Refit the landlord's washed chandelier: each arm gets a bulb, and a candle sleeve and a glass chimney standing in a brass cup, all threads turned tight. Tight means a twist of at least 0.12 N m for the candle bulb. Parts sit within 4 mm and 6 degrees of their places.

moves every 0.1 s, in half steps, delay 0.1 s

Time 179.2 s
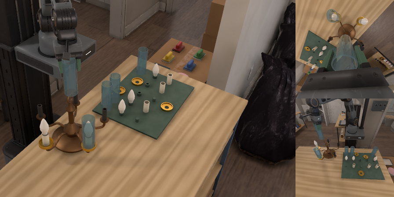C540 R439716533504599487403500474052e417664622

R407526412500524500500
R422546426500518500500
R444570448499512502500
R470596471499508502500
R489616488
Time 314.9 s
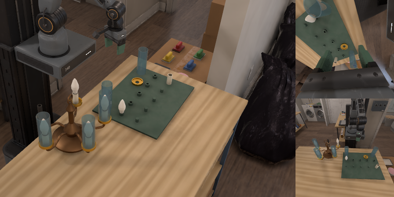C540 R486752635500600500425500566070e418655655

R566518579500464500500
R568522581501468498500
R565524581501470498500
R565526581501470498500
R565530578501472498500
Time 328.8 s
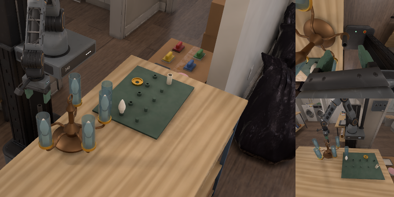C540 R408772557500600500405500530069e407665620

R502518501
hold
hold
R500500500
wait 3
R500520503500500500476
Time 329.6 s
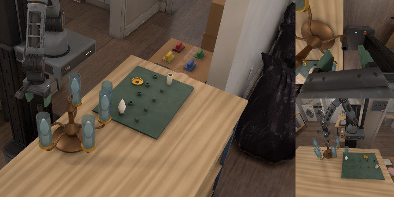C540 R408774557500600500405500530069e408665618

R500540503
R500556500
R500564500
R500554500
R500538500
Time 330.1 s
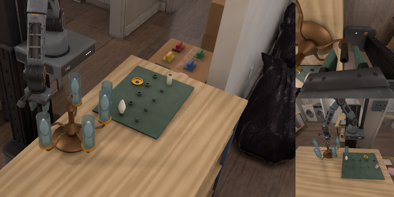C540 R408789557500600500405500530045e408672609

R499518502
hold
R500500500
hold
R500500500500500500465
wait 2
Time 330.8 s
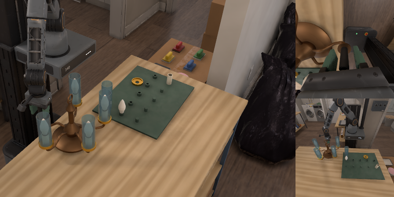C540 R408791558500600500405500530045e408673608

hold
hold
hold
hold
hold
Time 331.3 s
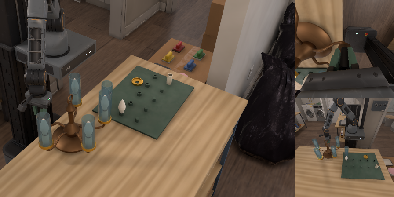C540 R408791558500600500405500530020e408673608

R500500503
R503500508501504498500
R508500515501510498500
R519500527501516498500
R531500541501522498500
R541500544500526500500
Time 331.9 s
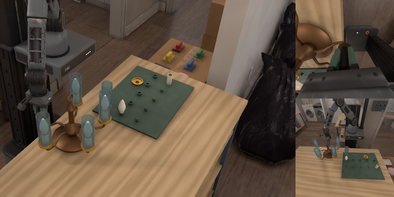C540 R409791561500600500408500539020e409671610

R547500541500528500500
R552500535498528499500
R551500529498528499500
R553500525498528499500
R554500523498528499500
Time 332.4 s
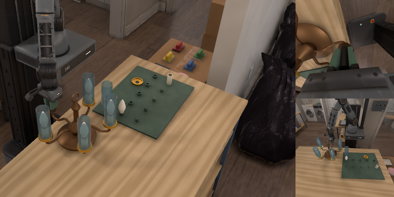C540 R419791571500600500420500560020e413669614

R555500519498528499500
R559498512498528499500
R561498506498528499500
R561498500498526499500
R558498495498524499500
